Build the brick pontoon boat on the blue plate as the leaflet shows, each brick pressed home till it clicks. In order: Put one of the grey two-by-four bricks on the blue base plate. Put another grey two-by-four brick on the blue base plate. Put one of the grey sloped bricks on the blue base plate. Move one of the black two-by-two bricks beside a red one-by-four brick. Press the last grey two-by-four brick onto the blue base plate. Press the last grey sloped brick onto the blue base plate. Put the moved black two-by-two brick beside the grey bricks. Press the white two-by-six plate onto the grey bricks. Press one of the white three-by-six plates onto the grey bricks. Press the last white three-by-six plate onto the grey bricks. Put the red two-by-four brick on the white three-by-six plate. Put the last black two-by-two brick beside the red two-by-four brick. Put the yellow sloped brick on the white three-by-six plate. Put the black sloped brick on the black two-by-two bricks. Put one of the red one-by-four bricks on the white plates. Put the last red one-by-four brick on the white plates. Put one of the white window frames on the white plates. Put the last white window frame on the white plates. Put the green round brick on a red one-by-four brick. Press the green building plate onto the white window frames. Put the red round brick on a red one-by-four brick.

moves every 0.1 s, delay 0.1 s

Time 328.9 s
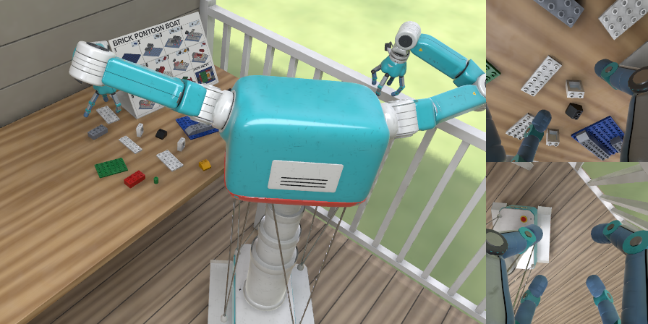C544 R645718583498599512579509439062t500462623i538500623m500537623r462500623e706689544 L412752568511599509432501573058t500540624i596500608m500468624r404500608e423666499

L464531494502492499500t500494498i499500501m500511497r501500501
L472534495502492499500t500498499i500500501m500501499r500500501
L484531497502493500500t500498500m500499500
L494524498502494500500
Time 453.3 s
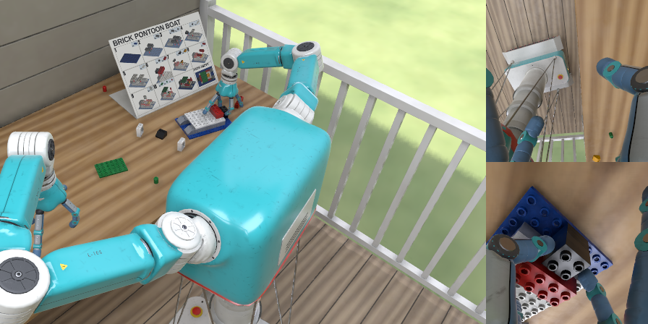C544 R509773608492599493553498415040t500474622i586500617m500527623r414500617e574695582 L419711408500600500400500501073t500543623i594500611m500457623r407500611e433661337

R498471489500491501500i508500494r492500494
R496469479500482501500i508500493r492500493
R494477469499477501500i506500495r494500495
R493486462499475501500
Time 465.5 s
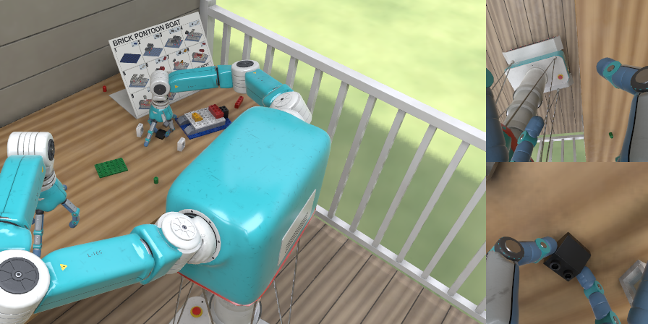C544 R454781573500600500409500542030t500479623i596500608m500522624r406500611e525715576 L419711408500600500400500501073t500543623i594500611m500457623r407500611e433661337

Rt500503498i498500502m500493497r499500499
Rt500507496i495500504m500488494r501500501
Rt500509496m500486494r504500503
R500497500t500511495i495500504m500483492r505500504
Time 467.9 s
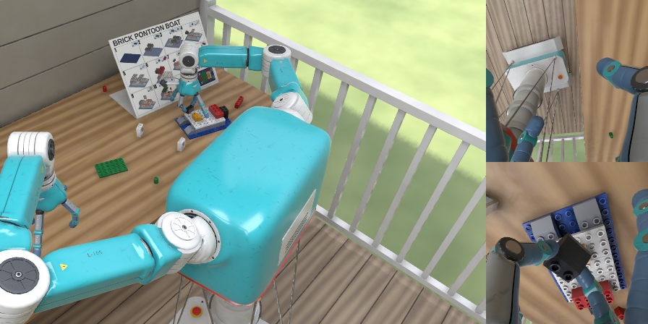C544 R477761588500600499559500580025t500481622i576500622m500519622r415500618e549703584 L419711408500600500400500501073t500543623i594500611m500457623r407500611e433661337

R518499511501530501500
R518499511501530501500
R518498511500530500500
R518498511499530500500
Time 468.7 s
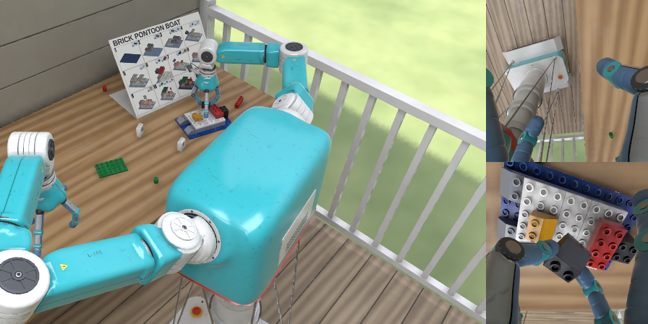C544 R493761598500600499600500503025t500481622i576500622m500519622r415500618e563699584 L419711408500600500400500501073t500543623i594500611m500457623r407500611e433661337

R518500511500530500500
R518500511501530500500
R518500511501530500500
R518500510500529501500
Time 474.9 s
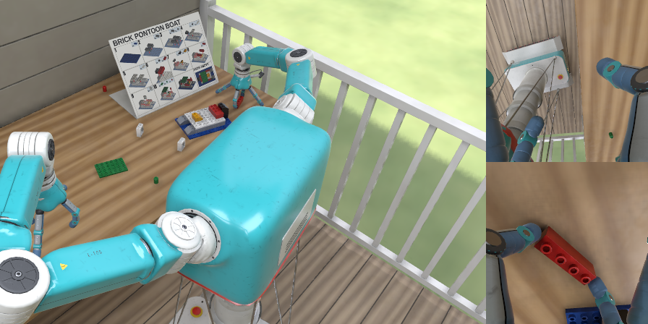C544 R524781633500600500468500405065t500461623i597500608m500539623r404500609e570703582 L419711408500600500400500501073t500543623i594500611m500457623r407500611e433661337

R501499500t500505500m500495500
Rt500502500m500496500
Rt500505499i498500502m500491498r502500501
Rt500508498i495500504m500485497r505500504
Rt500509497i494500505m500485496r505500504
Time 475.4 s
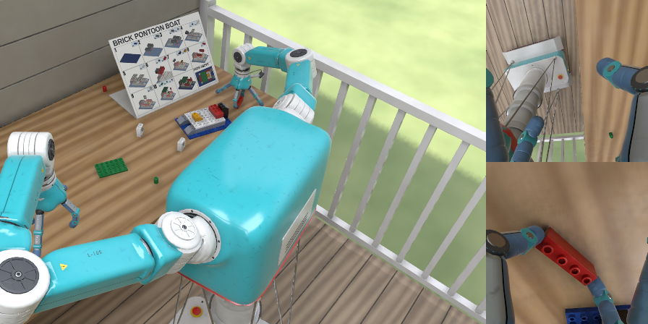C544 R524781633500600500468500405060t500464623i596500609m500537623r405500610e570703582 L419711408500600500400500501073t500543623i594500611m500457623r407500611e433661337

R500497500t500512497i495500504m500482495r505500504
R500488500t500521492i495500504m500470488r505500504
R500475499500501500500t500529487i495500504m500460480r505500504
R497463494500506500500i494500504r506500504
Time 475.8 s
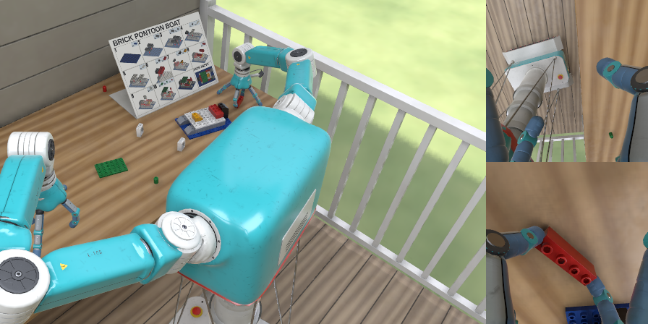C544 R524779633500600500468500405058t500465623i590500614m500536623r410500614e570702582 L419711408500600500400500501073t500543623i594500611m500457623r407500611e433661337

R491458487500510500500t500530487m500459479r506500504
R483465475500512500500
R476476465500513500500i496500502r505500503
R471487459500514500500i496500503
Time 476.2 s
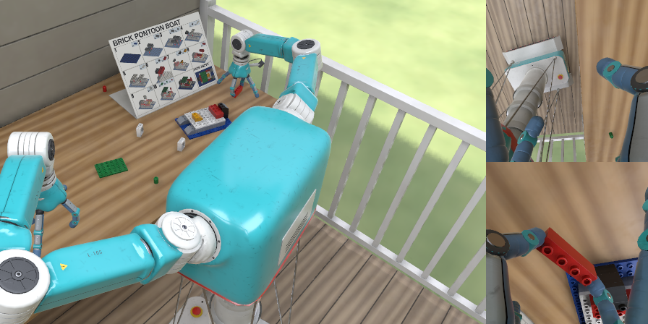C544 R520764627500600500456500410057t500466622i584500618m500536622r417500618e574693582 L419711408500600500400500501073t500543623i594500611m500457623r407500611e433661337

R469494457500514500500i495500503
R469499455500514500500
R469499455500514500500i501500499
R470500456500514500500i501500499r501500500
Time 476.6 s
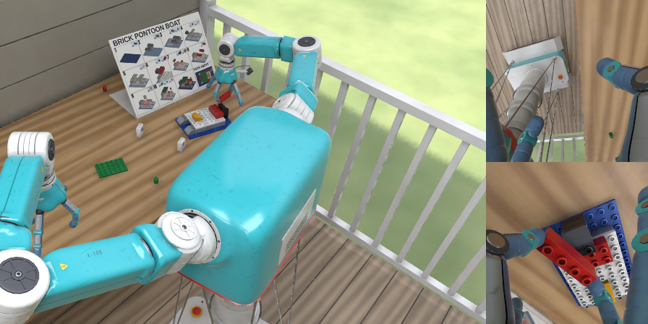C544 R507761609501600501439501421057t500466622i579500621m500536622r420500620e572692582 L419711408500600500400500501073t500543623i594500611m500457623r407500611e433661337

R470502457500514501500i500500499
R472508460500514501500i498500501r501500501
R476513465499514500500i497500501r503500501
R486518478499512500500i496500502r502500501
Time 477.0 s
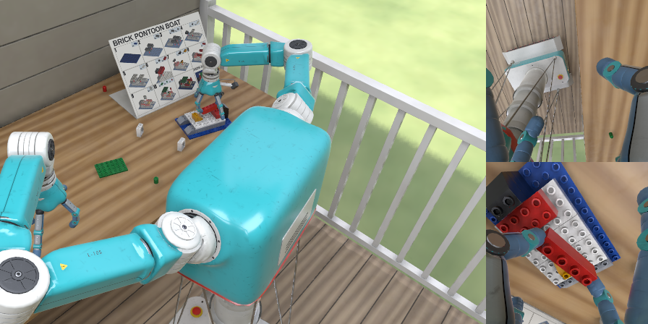C544 R492764588501600501422501437057t500466622i579500620m500536622r421500621e562699584 L419711408500600500400500501073t500543623i594500611m500457623r407500611e433661337

R495518491500509500500r501500500
R500512498500505500500r501500500
hold
hold
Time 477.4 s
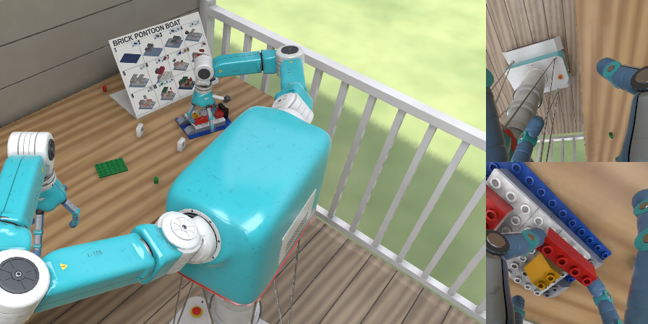C544 R490770584501600500416501446057t500466622i576500622m500536622r423500621e561702584 L419711408500600500400500501073t500543623i594500611m500457623r407500611e433661337

hold
R501501501
R501504501499500501500
R501505500
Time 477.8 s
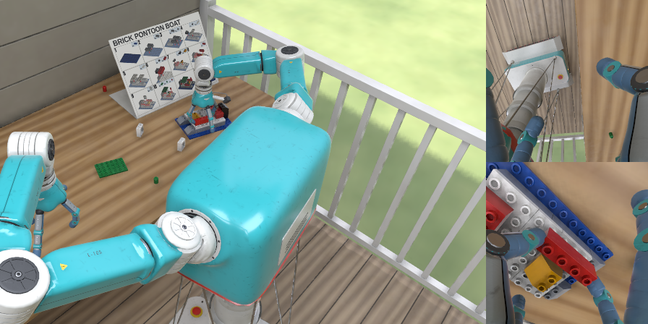C544 R490771585501600499416500446057t500466622i575500622m500536622r424500622e561703584 L419711408500600500400500501073t500543623i594500611m500457623r407500611e433661337

R501504500
R501502500
hold
hold
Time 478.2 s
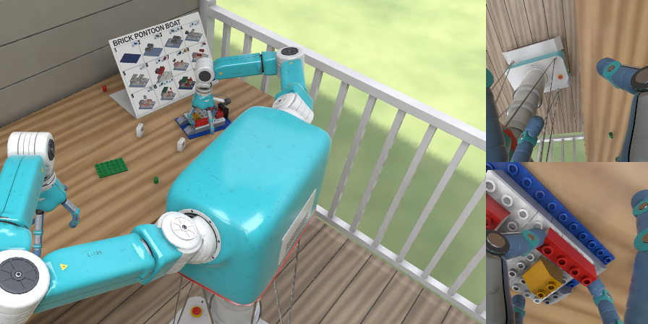C544 R490772585500600499416500446057t500466622i575500622m500536622r424500622e561703584 L419711408500600500400500501073t500543623i594500611m500457623r407500611e433661337

R500503500
R500506500
R501509499
R501511499
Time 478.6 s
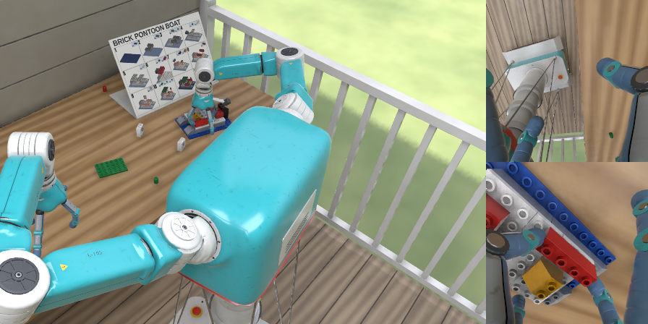C544 R490773585500600499415500447057t500466622i575500622m500536622r424500622e561703584 L419711408500600500400500501073t500543623i594500611m500457623r407500611e433661337

R501509500
hold
hold
R501503500t500516495m500477493
R501499500t500499500m500499500
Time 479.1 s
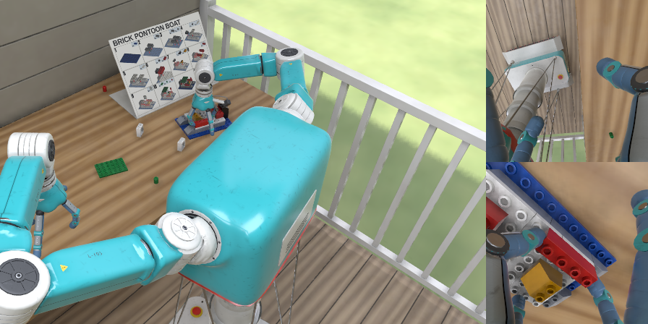C544 R490773585500600500416500446057t500466622i575500622m500536622r424500622e561704584 L419711408500600500400500501073t500543623i594500611m500457623r407500611e433661337

R500499500t500498500m500501500
R500499500t500498500m500502500
R501499500t500497500m500503500
Rt500496500i506500497m500504500r494500497
Rt500495501i512500494m500504501r489500494
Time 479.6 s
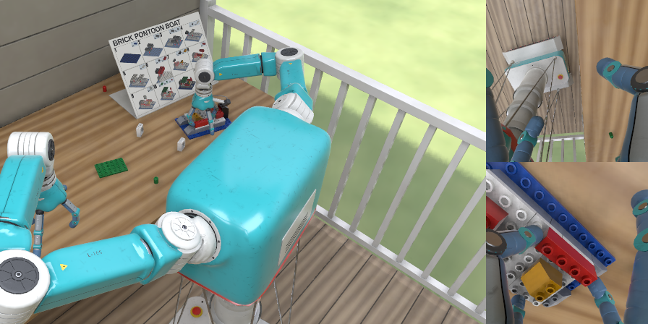C544 R490773585500600499416500446063t500462622i575500622m500539622r424500622e561704584 L419711408500600500400500501073t500543623i594500611m500457623r407500611e433661337

Ri516500490m500502501r488500493
R501496500t500496501i514500491m500504501r489500493
R501487500t500497500m500503500r491500493
R505477502i507500494r492500494
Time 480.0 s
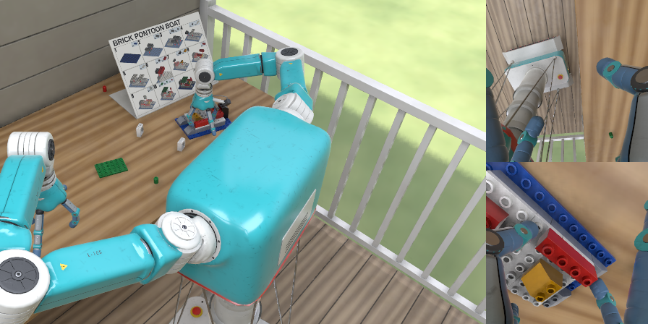C544 R490773585500600499416500446072t500457623i589500615m500543623r413500615e561703584 L419711408500600500400500501073t500543623i594500611m500457623r407500611e433661337

R519474508499498500500i506500495
R535476515498496499500t500499500i503500497
R545485520498495498500i503500497r498500499
R550493521497495498500
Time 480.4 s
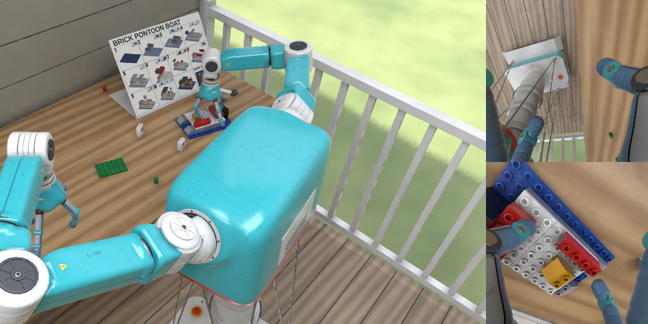C544 R498763588501600498417500444077t500455623i595500610m500545623r405500609e569695583 L419711408500600500400500501073t500543623i594500611m500457623r407500611e433661337

R551497522497495498500
R551498523498495498500
R552499523498495498500r499500499
R551499522498495498500
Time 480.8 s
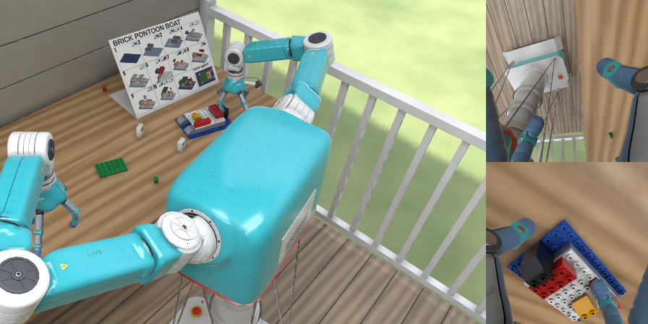C544 R520762598504600494422500438077t500455623i596500608m500545623r405500610e582684578 L419711408500600500400500501073t500543623i594500611m500457623r407500611e433661337

R551498522498495498500
R551498523498495498500
R551499523498495498500
R551502522498495497500
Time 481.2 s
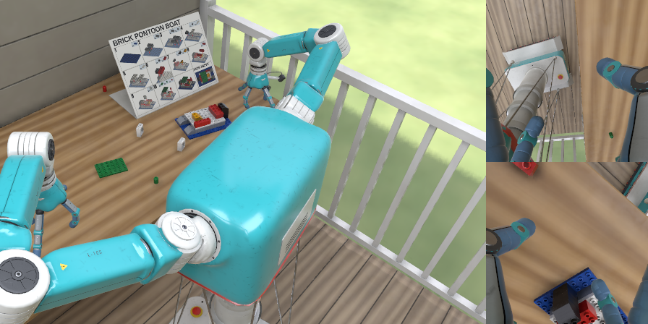C544 R542762608507599492426499432077t500455623i596500608m500545623r405500610e589674573 L419711408500600500400500501073t500543623i594500611m500457623r407500611e433661337

R548508520498494497500
R542514518498494498500
R526520511499495498500
R511521504499496498500
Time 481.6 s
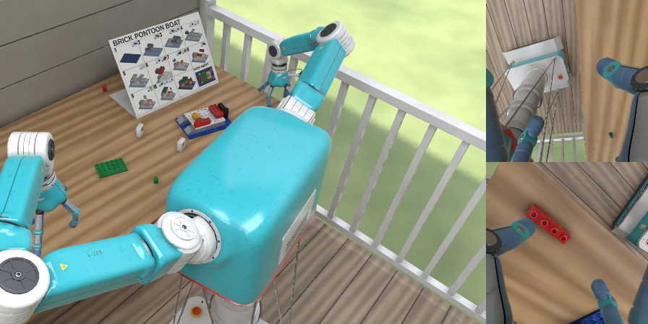C544 R562766617511599489432499427077t500455623i596500608m500545623r405500610e590673572 L419711408500600500400500501073t500543623i594500611m500457623r407500611e433661337

R502513501
R500504500
hold
hold
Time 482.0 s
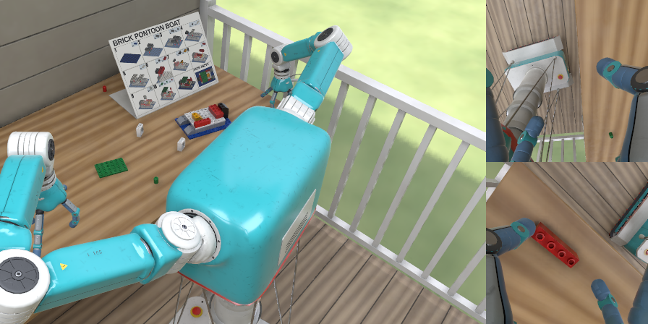C544 R565772618513599489435500424077t500455623i596500608m500545623r405500610e590677573 L419711408500600500400500501073t500543623i594500611m500457623r407500611e433661337

R499505503
R498512506
R498516506
R498516503500500499500t500504500m500496500
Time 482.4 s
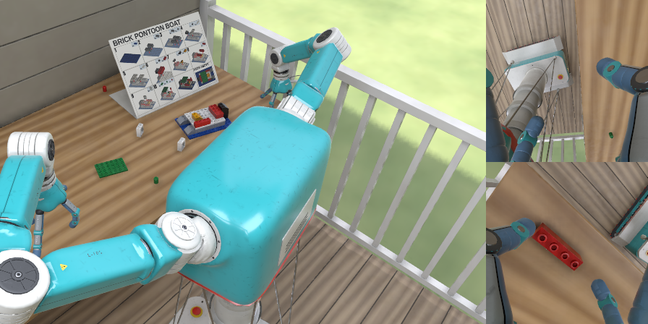C544 R564775619513599489435500424077t500455623i596500608m500545623r405500610e589680575 L419711408500600500400500501073t500543623i594500611m500457623r407500611e433661337

R499513500t500505500m500495500
R500510500t500505500m500495500
R501505500t500505500m500495500
Rt500505500m500495500
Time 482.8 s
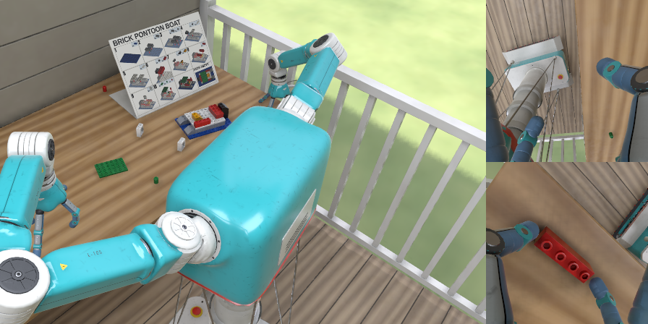C544 R564781620514598489434500424069t500459623i596500608m500541623r405500610e588685576 L419711408500600500400500501073t500543623i594500611m500457623r407500611e433661337

Rt500505500m500495500
Rt500505500m500495500
Rt500502500m500497500r499500499
Rt500505498i498500502m500492498r500500499
Rt500509498i495500504m500486497r503500502
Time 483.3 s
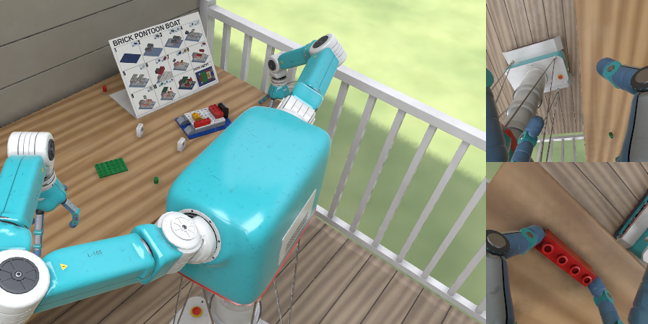C544 R564781620514598489435500424061t500464624i596500608m500538623r405500610e588686576 L419711408500600500400500501073t500543623i594500611m500457623r407500611e433661337

Rt500510497i495500504m500485496r505500504
R500497500t500512497i495500504m500482495r504500503
R500487500t500522492i495500504m500469488
R499475499500501501500t500529488i495500504m500460480r501500501
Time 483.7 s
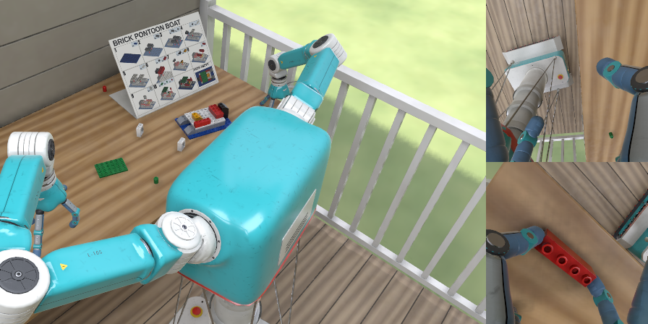C544 R564781620514598489435500424059t500464623i592500612m500536623r412500615e588686576 L419711408500600500400500501073t500543623i594500611m500457623r407500611e433661337

R493463498500502500500t500529487i494500504
R483458496500504500500t500530487i494500504m500459479r501500500
R468465493500504500500i494500504
R456478490500504500500i494500503m500458478
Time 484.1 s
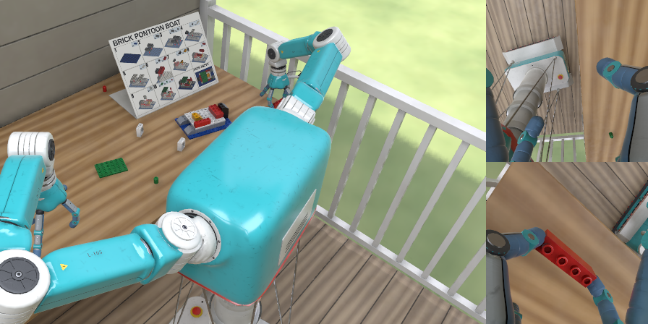C544 R559765619513599489431500427057t500466623i584500617m500536623r415500617e589677574 L419711408500600500400500501073t500543623i594500611m500457623r407500611e433661337

R449489489500505500500i495500503r504500503
R446496488500505500500i496500502r506500503
R446499488500504500500i496500502r505500503e477522513
R446499488500504500500i497500501r501500500
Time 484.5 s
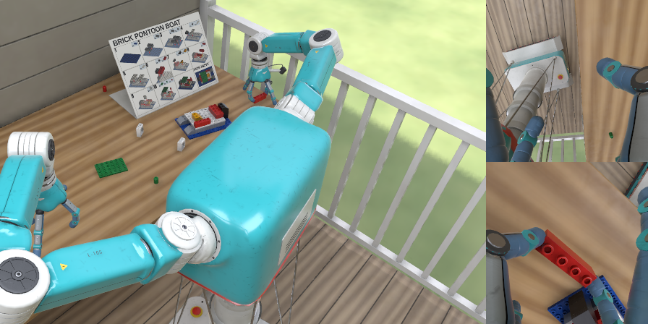C544 R539761615513598488427501431057t500466623i579500620m500536623r418500619e584683577 L419711408500600500400500501073t500543623i594500611m500457623r407500611e433661337

R445499488500505500500r502500501
R446500488500505500500
R446500488500504500500
R447499488500504500500
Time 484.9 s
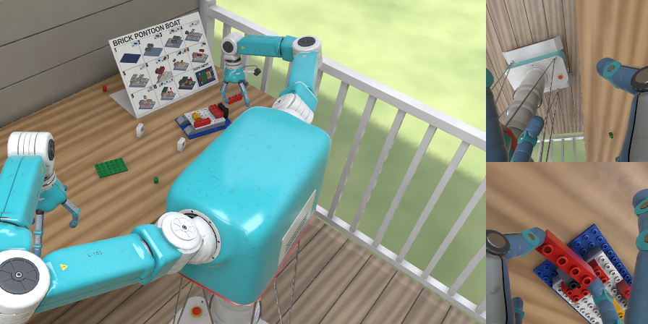C544 R515761609512598487423501436057t500466623i576500621m500536623r421500621e571693582 L419711408500600500400500501073t500543623i594500611m500457623r407500611e433662337

R446499487500505500500
R447501487500505500500
R451508489500504500500
R458514491501504500500
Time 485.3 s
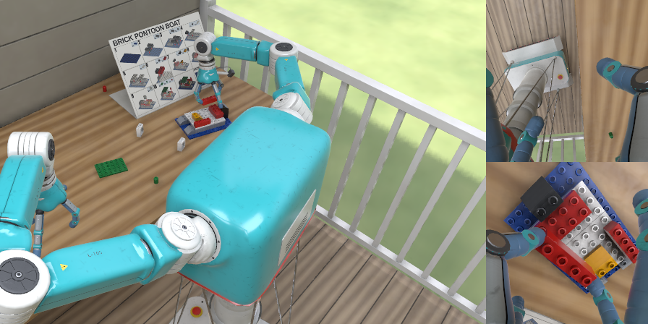C544 R492762604512598486419501442057t500466623i576500621m500536623r422500621e552701584 L419711408500600500400500501073t500543623i594500611m500457623r407500611e433661337

R474518494501504501500
R490518497500503501500
R499512499
hold
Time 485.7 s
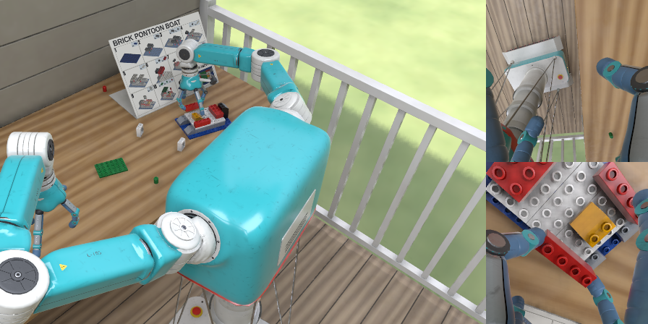C544 R479770601511598485416501446057t500466623i576500621m500536623r422500621e540707582 L419711408500600500400500501073t500543623i594500611m500457623r407500611e433662337

R501499500501500500500
hold
hold
R500501500499500501500
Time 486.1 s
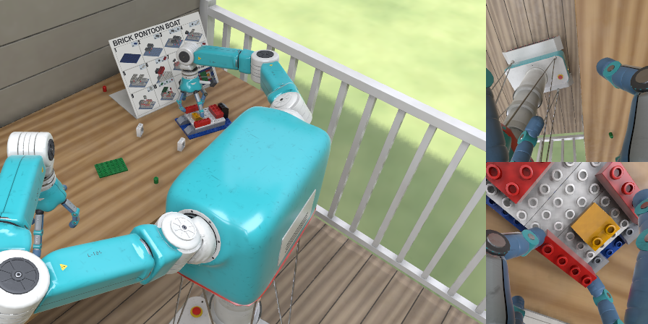C544 R479770602511598486416502446057t500466623i576500621m500536623r422500621e540707582 L419711408500600500400500501073t500543623i594500611m500457623r407500611e433661337

R500503501498500501500
R501504500
R501503500
R500502499
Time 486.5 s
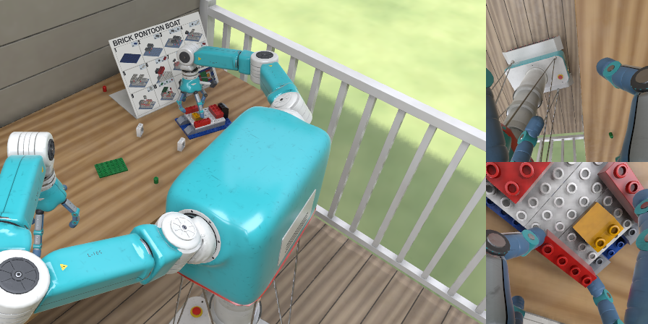C544 R479772602510598484415500447057t500466623i576500621m500536623r422500621e540708582 L419711408500600500400500501073t500543623i594500611m500457623r407500611e433661337

hold
hold
R500502500
R501504500
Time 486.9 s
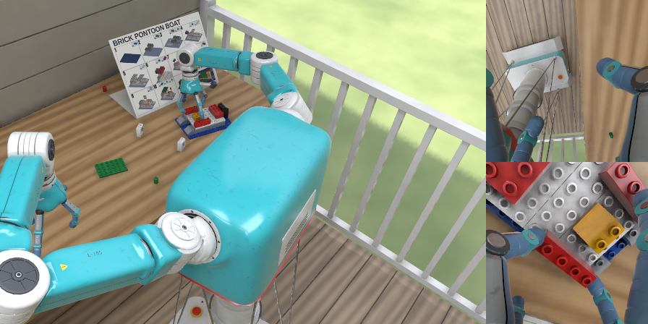C544 R479772602510598484416500447057t500466623i576500621m500536623r422500621e540708582 L419711408500600500400500501073t500543623i594500611m500457623r407500611e433661337

R501506499
R501508499
R501510499
R501509499
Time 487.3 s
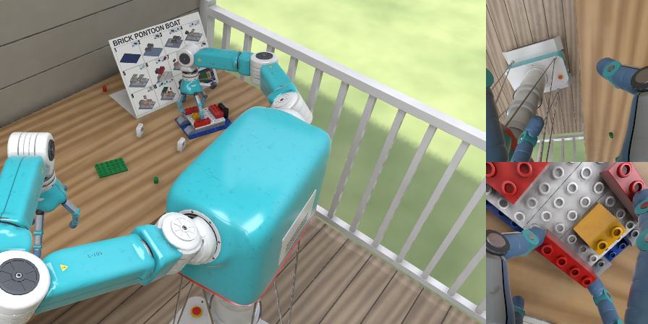C544 R479773602510598484416500446057t500465623i576500621m500536622r422500621e539709582 L419711408500600500400500501073t500543623i594500611m500457623r407500611e433661337

R501509499
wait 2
R501503500t500516495m500477493
R501499500t500501500m500499500
R501499500t500499500m500501500
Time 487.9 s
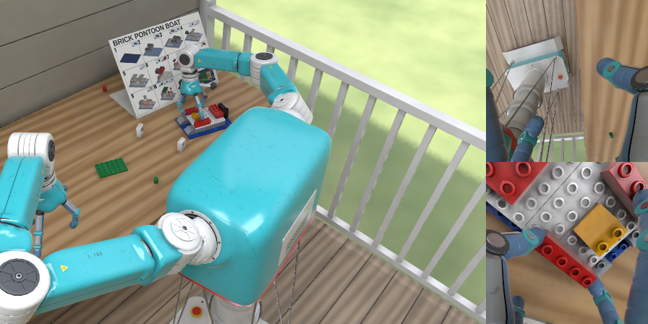C544 R479773602510598485416500446058t500465623i576500621m500536622r422500621e539709582 L419711408500600500400500501073t500543623i594500611m500457623r407500611e433662337

R501499500t500498500m500502500
Rt500497500m500502500
Rt500495500i506500497m500504500r495500497
Ri511500494m500504500r489500494
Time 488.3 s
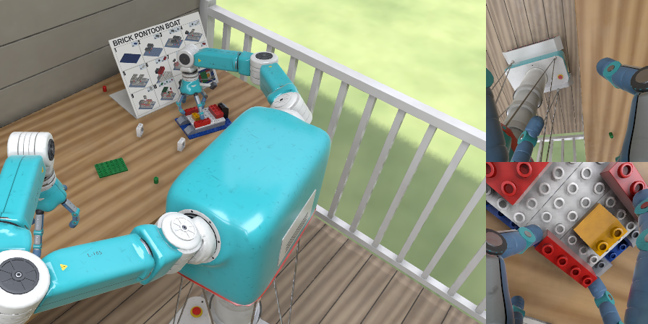C544 R479773602510598484416500446064t500462623i576500621m500539622r422500621e540709582 L419711408500600500400500501073t500543623i594500611m500457623r407500611e433662337

Ri512500493r489500493
R500496500t500504501i515500489m500496501r486500489
R500487499t500512501m500488501r490500492
R500478495500499501500t500511500
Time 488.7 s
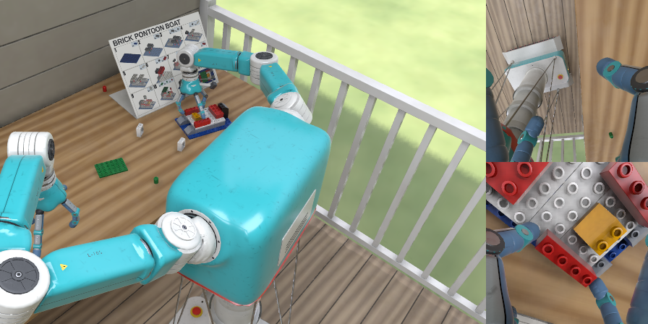C544 R479773602510598484416500446066t500461623i591500613m500540623r409500613e540709582 L419711408500600500400500501073t500543623i594500611m500457623r407500611e433661337

R499474481502493502500t500504499i503500498m500494499r497500498
R498476465503487502500t500508498i500500501m500488497r502500502
R496484453503483503500t500509497i498500502m500488496r504500504
R496493448503482503500t500503499i499500500m500495499r500500499
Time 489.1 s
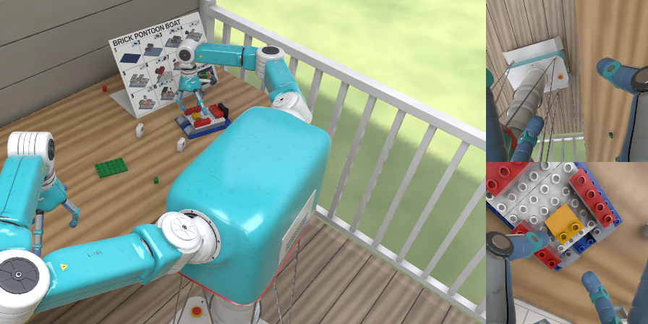C544 R478763591509599489423500436043t500472622i596500609m500527622r405500610e544704583 L419711408500600500400500501073t500543623i594500611m500457623r407500611e433661337

R496498448503482503500t500497501i501500499m500505502
R496499448503481504500t500495502m500507503r497500497
R496501449503481505500r498500498
R496505453502482504500
